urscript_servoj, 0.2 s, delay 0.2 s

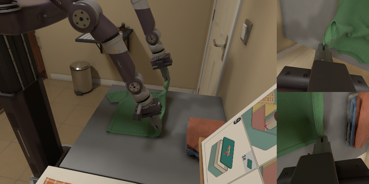R joints -6 93 28 33 -6 0 -78, 582 -138 859, 43 4 -90, 90 -1 43, 4. L joints -6 81 20 54 1 3 -86, 596 137 935, 37 -4 -93, -93 1 -37, 3. Torso joints 988. Base. Camera 618 -762 1424, -16 83 -54, 98 19 1
servoj([-0.0984, 1.6319, 0.4802, 0.5786, -0.1074, 0.0023, -1.3640]) # right
rq_move(245) # right
servoj([-0.0966, 1.4089, 0.3430, 0.9508, 0.0105, 0.0594, -1.4985]) # left
rq_move(246) # left
set_torso([0.988])
set_base([0.000, 0.000, 0.0000])

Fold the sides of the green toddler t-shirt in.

servoj([-0.0926, 1.7479, 0.3391, 0.6000, -0.1437, -0.0347, -1.3304]) # right
rq_move(255) # right
servoj([-0.0966, 1.4604, 0.3330, 0.9039, -0.0262, 0.0271, -1.4544]) # left
rq_move(253) # left
set_base([0.000, 0.000, 0.0002])
